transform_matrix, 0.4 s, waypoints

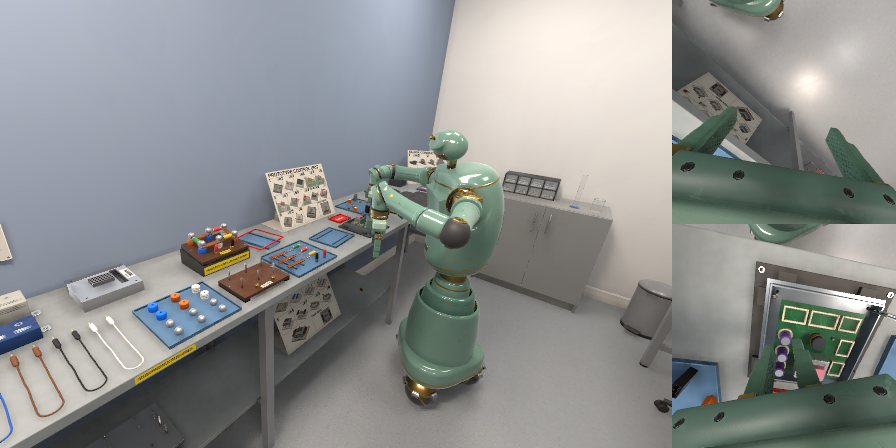R 423 -202 80, 1 0 -100, 17 98 0, 22. L 433 331 123, 1 0 -100, -1 100 0, 110. Base. Camera 535 1407 627, 4 -93 -37, -100 -7 7
right matrix: -0.985 0.175 0.010 0.423 0.175 0.985 0.000 -0.202 -0.010 0.001 -1.000 0.080; gripper: 0.022
left matrix: -1.000 -0.006 0.005 0.433 -0.006 1.000 -0.001 0.331 -0.005 -0.001 -1.000 0.123; gripper: 0.110
base: 0.000 0.000 0.000

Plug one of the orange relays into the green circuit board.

right matrix: -0.996 -0.091 0.011 0.446 -0.091 0.996 0.003 -0.268 -0.011 0.002 -1.000 0.099; gripper: 0.032
